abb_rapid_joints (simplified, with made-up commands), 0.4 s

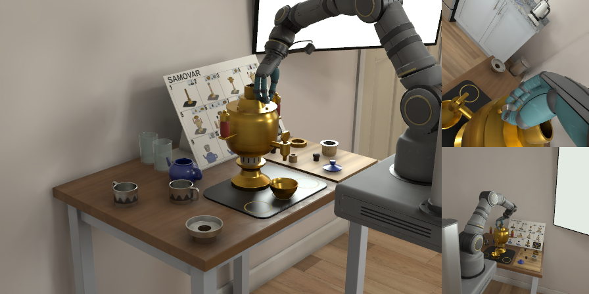R joints 4 30 -8 82 41 81 -113, 499 26 266, -1 0 -100, 0 100 0, 10, tips 13 27 104, 20 49 105, 5 50 105. Torso joints 565. Base. Camera -526 1292 730, 64 -68 -35, -73 -68 -1
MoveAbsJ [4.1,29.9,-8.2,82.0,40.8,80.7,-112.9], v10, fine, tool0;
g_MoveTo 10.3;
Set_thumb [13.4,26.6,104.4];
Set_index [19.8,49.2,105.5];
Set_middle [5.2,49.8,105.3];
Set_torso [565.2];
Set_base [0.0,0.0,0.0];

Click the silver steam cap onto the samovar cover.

MoveAbsJ [3.9,29.8,-8.2,82.5,40.4,80.4,-113.0], v10, fine, tool0;
g_MoveTo 0.0;
Set_thumb [14.0,39.6,100.0];
Set_index [18.7,42.3,102.7];
Set_middle [5.3,42.5,102.0];
Set_base [-0.1,0.1,0.0];
